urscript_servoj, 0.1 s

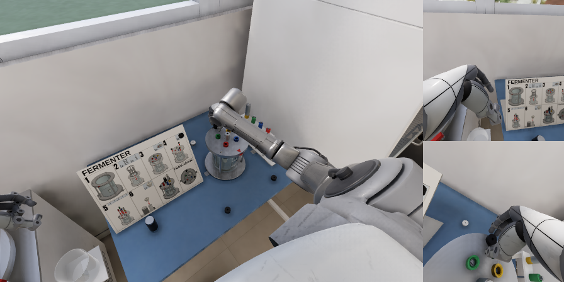R joints 19 37 -15 89 24 -66 28, 673 -444 966, -1 -2 -100, 99 -15 -1, 34, tips 14 26 134, 26 75 135, 7 77 135, -11 44 69. L joints 50 80 -85 134 4 -41 132, 538 203 1123, 12 -56 -82, -98 -20 0, 18, tips 16 -27 122, 18 -75 123, 7 -47 80, -11 -43 71. Torso joints 921. Base. Head -34 48. Camera 121 -44 1618, 55 -37 -75, -56 -83 0
servoj([0.3339, 0.6529, -0.2558, 1.5572, 0.4159, -1.1461, 0.4848]) # right
rq_move(171) # right
set_thumb([0.014, 0.026, 0.134]) # right
set_index([0.026, 0.075, 0.135]) # right
set_middle([0.007, 0.077, 0.135]) # right
set_ring([-0.011, 0.044, 0.069]) # right
servoj([0.8695, 1.3966, -1.4890, 2.3431, 0.0639, -0.7233, 2.3090]) # left
rq_move(211) # left
set_thumb([0.016, -0.027, 0.122]) # left
set_index([0.018, -0.075, 0.123]) # left
set_middle([0.007, -0.047, 0.080]) # left
set_ring([-0.011, -0.043, 0.071]) # left
set_torso([0.921])
set_base([0.000, 0.000, 0.0000])
set_head([-0.5921, 0.8380])

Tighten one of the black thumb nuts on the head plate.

servoj([0.3828, 0.8111, -0.3205, 1.4902, 0.9347, -1.0024, -0.0896]) # right
rq_move(195) # right
set_thumb([0.016, 0.030, 0.134]) # right
set_index([0.026, 0.071, 0.135]) # right
set_middle([0.007, 0.071, 0.135]) # right
set_ring([-0.011, 0.044, 0.071]) # right
servoj([0.8704, 1.3961, -1.4894, 2.3421, 0.0652, -0.7236, 2.3083]) # left
rq_move(212) # left
set_ring([-0.011, -0.044, 0.071]) # left
set_base([0.000, 0.000, -0.0003])
set_head([-0.5909, 0.8379])
